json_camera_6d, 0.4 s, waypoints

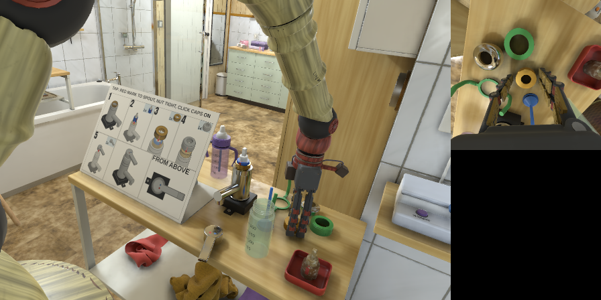R 181 185 757, -8 90 43, -12 42 -90, 63. Camera 503, 8 -90 -43
{"arm": {"position": [0.181, 0.185, 0.757], "rotation": [0.990, 0.122, -0.070, -0.116, 0.422, -0.899], "gripper": 0.063}}

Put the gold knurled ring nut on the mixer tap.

{"arm": {"position": [0.181, 0.184, 0.757], "rotation": [0.990, 0.121, -0.071, -0.116, 0.424, -0.898], "gripper": 0.037}}
